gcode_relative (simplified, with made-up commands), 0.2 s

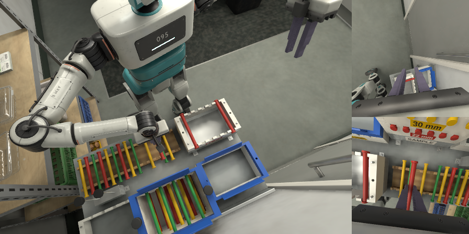R 356 -210 120, -2 0 -100, -20 -98 1, 15. L 448 339 418, 33 -7 -94, 92 -20 34, 30. Base. Camera 589 -220 912, -33 18 -93, 56 82 -4

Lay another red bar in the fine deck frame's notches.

T1 G91 G1 X10.3 Y41.0 Z16.9 A-0.1 B0.2 C0.0 S0.1
